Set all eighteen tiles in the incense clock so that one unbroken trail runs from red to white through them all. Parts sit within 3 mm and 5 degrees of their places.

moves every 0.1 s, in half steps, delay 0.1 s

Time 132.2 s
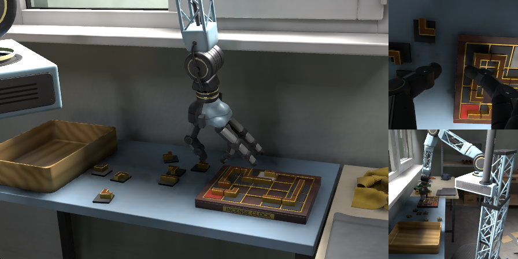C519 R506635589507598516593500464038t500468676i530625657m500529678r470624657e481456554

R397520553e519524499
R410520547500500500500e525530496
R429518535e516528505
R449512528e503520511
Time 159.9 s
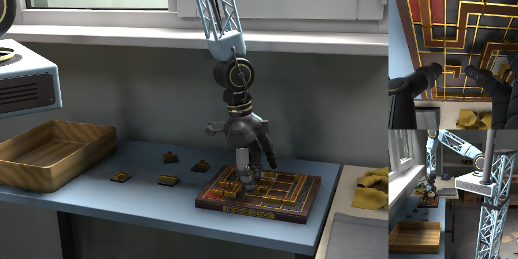C519 R532638555517598496536498593037t500469676i530597675m500530678r470600674e485460553

R407486552
R397494557497502501500t500505500m500495500
R397496557496504502500t500504500m500495500
R399500557496504502500t500501500m500499500
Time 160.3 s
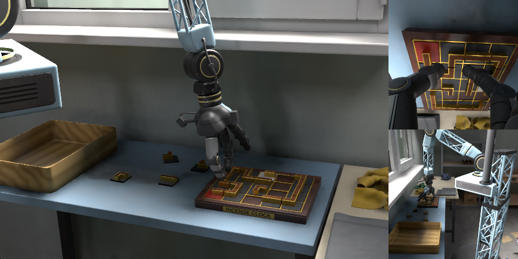C519 R512635566517598494537499593027t500474676i530624658m500525678r470624657e471456564

R399504557t500504499i500498502m500494498r500498502
R399512557497502501500t500501500i500500499m500498500r500501500
R400518555496502502500t500503499i500499501m500496499r500499501
R414522547496502502500t500500501i500501499m500502501r500501499
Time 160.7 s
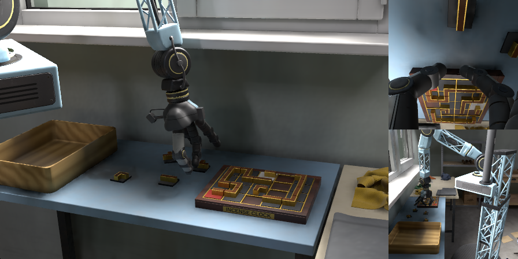C519 R491637578516598492539501592021t500477675i530623659m500521677r470624657e451457578

R432522537499502502500t500501500i500502498m500499500
R453516525500502500500t500499501i500503497m500501501
R469510517
R485504510i500504496
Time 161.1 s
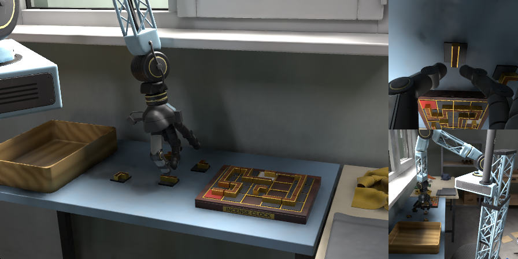C519 R477641586515598490541503591021t500477676i530622660m500521678r470625657e437461586

hold
hold
hold
R500510500499500502500
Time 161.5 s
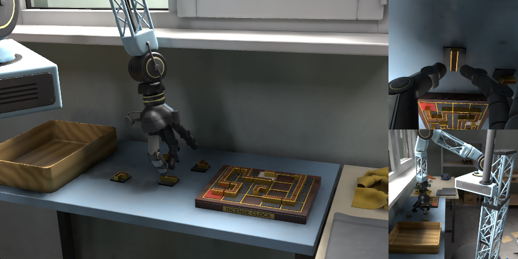C519 R476641586515598490541503591022t500476676i530622659m500521678r470625657e435461587

R500522500
R502528501
R500526500
R501520498
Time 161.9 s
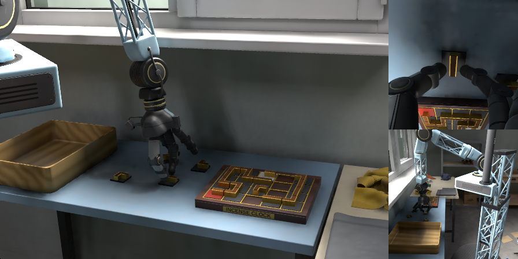C519 R476645587514598490540504591022t500476676i530622659m500521678r470625657e436465588

R501512498t500503500i500503497m500498500
R500504500500498500500t500506500m500495500
hold
Rt500506499m500496500
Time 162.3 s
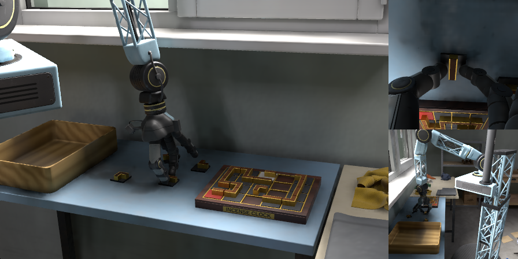C519 R476647587515598490540503592016t500479676i530621660m500519678r470625657e438467589

R499504497500502500500t500501499m500495500
R500504500
R500502500500500500500t500503499m500498499
Rt500507498i500501499m500494497r500496504
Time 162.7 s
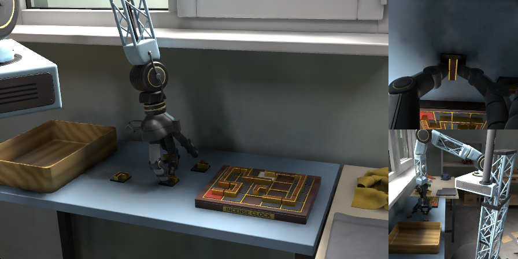C519 R477647587515598490540503591012t500480676i530621660m500515678r470625657e437467589

Rt500508498i500498502m500493497r500493506
Ri500496504m500491497r500493506
R500502500t500507497i500495504m500490496r500492506
R500500500t500508497i500494504m500488496r500492506
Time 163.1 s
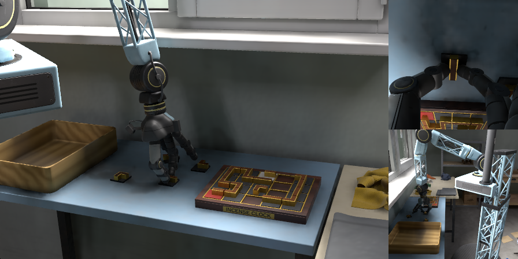C519 R476647586514598490540504592010t500482676i530618663m500515677r470619662e437467589

R500488500i500495504m500487495r500492506
R503474499t500509497i500496503r500492505
R521462496503500499500t500508498i500499501m500489496r500492505
R543456490505498499500t500505499i500499501m500493498r500492505
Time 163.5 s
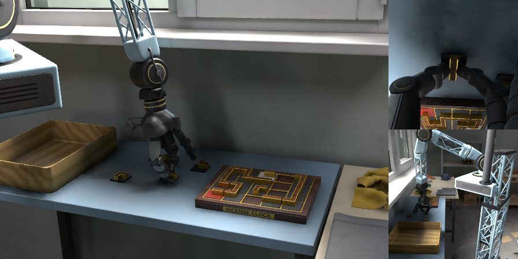C519 R477644587515598490540503592009t500483676i530609669m500515677r470609669e437465588

R572458484509498496500t500505498m500492497r500492505
R594462483512498495500t500507497m500489496r500492504
R605470483514498496500t500508497m500487495
R612476480512498495500t500509496m500486494r500496502
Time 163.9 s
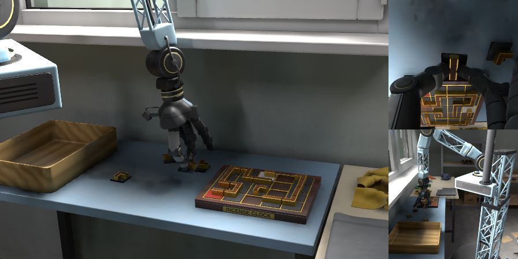C519 R493636584517598497539496592009t500483676i530607671m500515678r470600674e449457579

R614484479512498495500i500501499r500496502
R614492479512498495500
R619498479509500496500
R619500480509500496500
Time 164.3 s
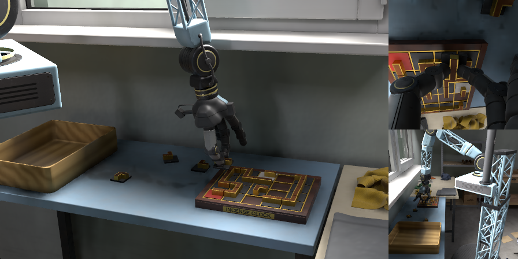C519 R518633580520598506537487592009t500483676i530604673m500515677r470595676e470454564

R618502481
R619504479505498499500
R606506481e555528458
R588506485e539528474
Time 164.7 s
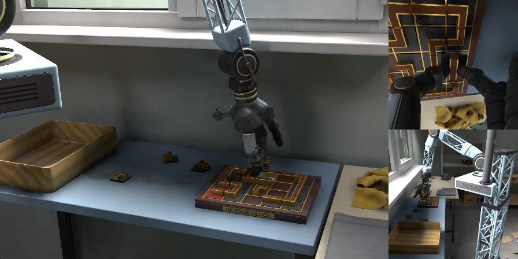C519 R543634575521597509536483592009t500483676i530603673m500515677r470595676e486459551

R563504491e525522485
R542504492t500507498m500490496e517514487
R524500495t500506498m500491497r500499500e510506492
Rt500503499m500495498r500501499
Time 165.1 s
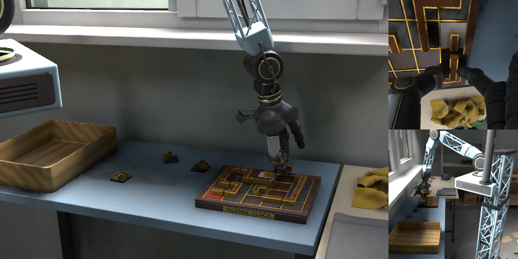C519 R556635573521597510536483592009t500483676i530603673m500515677r470595676e493464546

Ri500507495r500504498
Ri500508495m500494498r500506497
R500500500501500498500t500505498i500507495m500491497r500504498
R501506498t500506497i500505497m500490496r500500499
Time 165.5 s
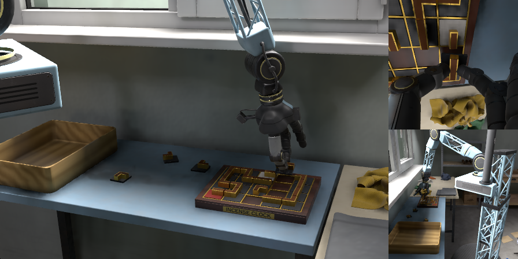C519 R556635573522597510536483592010t500483676i530606672m500516678r470598675e493464546

R499512497499500497500t500507497i500501499m500488495r500498501
R498520499t500508497i500497502m500487495r500497502
R497524501t500509497i500497502m500486495
R500522500i500497502r500497501
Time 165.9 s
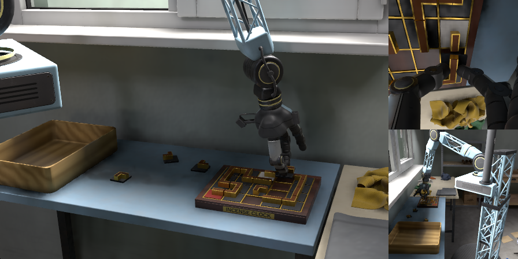C519 R556638573523597510536482592009t500483676i530608670m500515677r470597675e494466547

R501516498
R500510500t500507497m500490496
R500506500t500504499m500494498
Rt500502499m500497499
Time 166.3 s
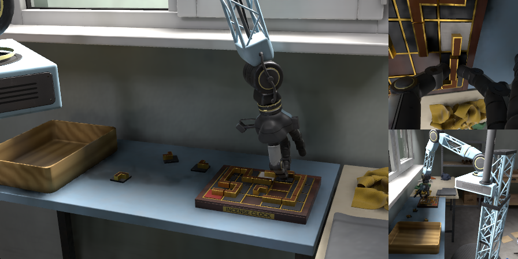C519 R556641573523597510536482592009t500483676i530606672m500515678r470594676e495469547

Rt500499500i500501500m500499500
Rm500499500
Rt500498500m500499499
Rt500498500m500500499
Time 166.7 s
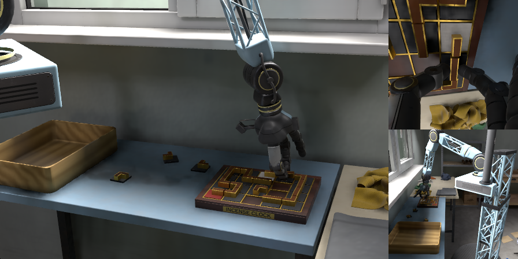C519 R556641573523597510536482592011t500483675i530606671m500518679r470594676e495469547

Rt500496500m500501499
Rt500494500m500503499
Rt500493501
Rt500493501m500503500
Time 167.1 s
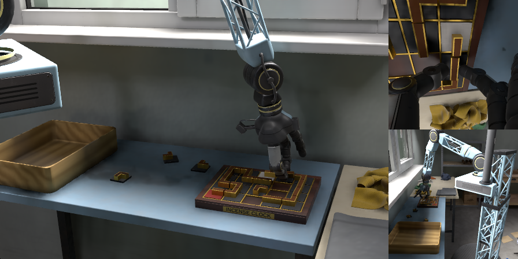C519 R556641573523597510536482592017t500480675i530605672m500520678r470594676e495469547

Rt500498500i500505496m500501500r500507497
Rr500518490
Rt500501500i500513490r500518490
Ri500513491r500520487
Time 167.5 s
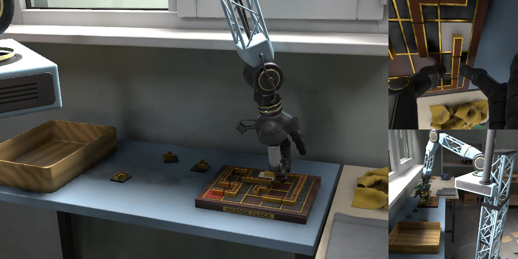C519 R556641573523597510536482592022t500476675i530605672m500521678r470604671e495469547

Rr500515489
Ri500516487r500511492
R500490500i500510491r500506495
R497476501i500507493r500503498
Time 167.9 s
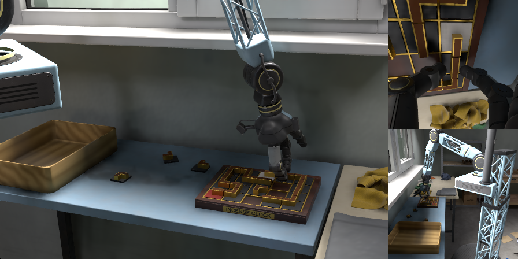C519 R556641573523597510536482592021t500476676i530620661m500521678r470623659e495469547

R477470503498498499500i500503497r500501499
R448474509497492501500t500499500m500502500r500501499
R416480516494486503500t500495500m500505500
R391488519491480507500r500503497
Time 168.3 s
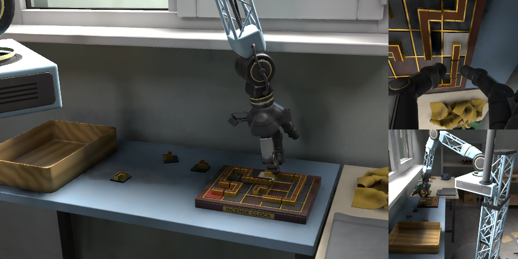C519 R549636574523597509532483593022t500476676i530625657m500522678r470622659e492463548

R376492525491478507500
R372496524491478507500
R373496523491478507500
R373498523491478507500t500499500
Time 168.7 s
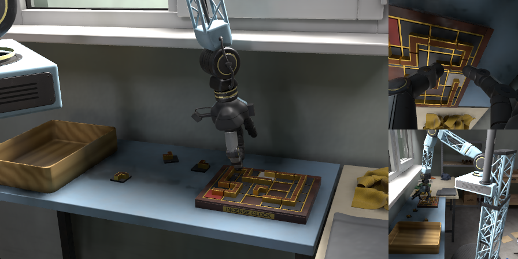C519 R522634579517598507518490598031t500472676i530625657m500526678r470622659e480457556

R375498524491478507500
R373498523491478507500
R373502523491478507500
R375504524493478508500
